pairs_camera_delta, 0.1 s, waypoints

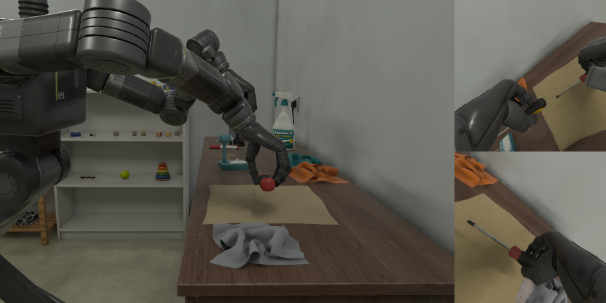R 90 64 849, -2 98 18, 100 0 8, 26, tips 15 25 125, 22 66 125, 4 66 125, -12 65 121, -28 63 109. L 35 -95 1028, -1 98 18, -100 -1 -2, 17, tips 14 -29 124, 20 -61 126, 4 -59 125, -13 -56 121, -27 -56 109. Base. Camera 1108, 1 -98 -18

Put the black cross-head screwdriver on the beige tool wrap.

R: position x=-1 y=+47 z=+49 rotation rx=+0.1 ry=+0.1 rz=-0.2 grip=-14 thumb thumb_x=+1 thumb_y=+28 thumb_z=-9 index index_x=-2 index_y=-16 index_z=-5 middle middle_x=+0 middle_y=-10 middle_z=-3 ring ring_x=+0 ring_y=-4 ring_z=-1 little little_x=+0 little_y=+0 little_z=+0 | L: rotation rx=+0.3 ry=+0.1 rz=+0.0 grip=-14 thumb thumb_x=+2 thumb_y=-22 thumb_z=-7 index index_x=+0 index_y=+15 index_z=-5 middle middle_x=+1 middle_y=+4 middle_z=-2 ring ring_x=+0 ring_y=+2 ring_z=-1 little little_x=+0 little_y=-2 little_z=+0 | base forward=+0 left=+0 turn_left=+0.0
